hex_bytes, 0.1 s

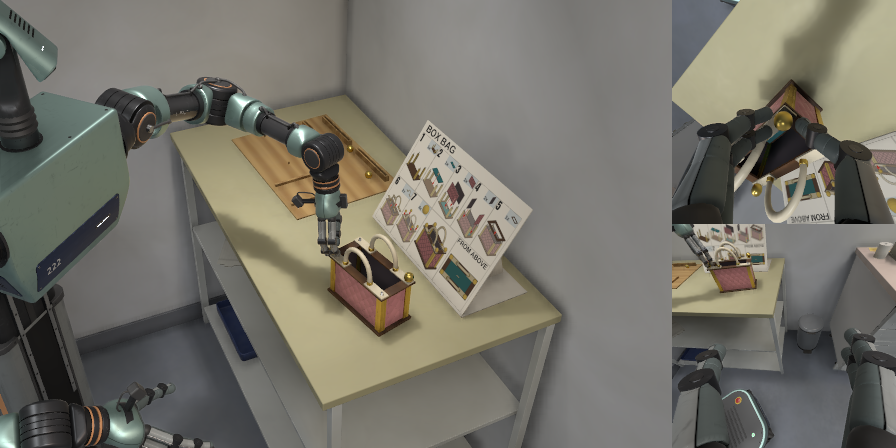R -242 1035 776, 73 50 46, 53 0 -85, 126, tips 0 -75 146, 12 74 147, -12 74 147. L 8 1109 1319, 11 98 -15, 23 12 96, 25, tips 0 21 145, 12 -20 146, -12 -21 146. Base. Camera 1251, 1 62 78, 100 -1 0

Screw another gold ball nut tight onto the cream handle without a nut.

8008008008008008000008008008008008008008008008008008008008007FC563CD9800800800800800800800800800800800800
